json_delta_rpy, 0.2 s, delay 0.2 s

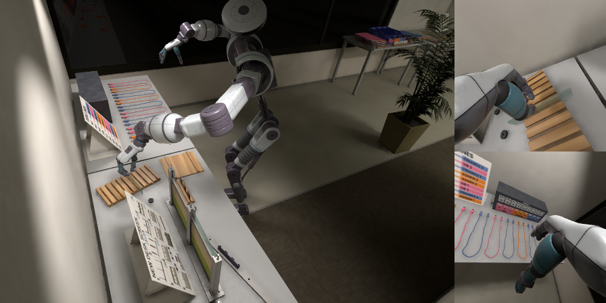R 562 -407 351, 0 0 -100, 100 0 0, 119, tips 21 -14 152, 30 130 154, 6 130 154. L 699 517 105, 0 0 -100, -74 -67 0, 12, tips 21 -42 153, 29 -74 154, 6 -74 154. Base. Camera 309 1618 1150, -9 -77 -63, -100 5 8

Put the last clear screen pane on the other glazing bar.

{"left": {"position": {"x": 0.1, "y": -0.1, "z": -5.0}}}
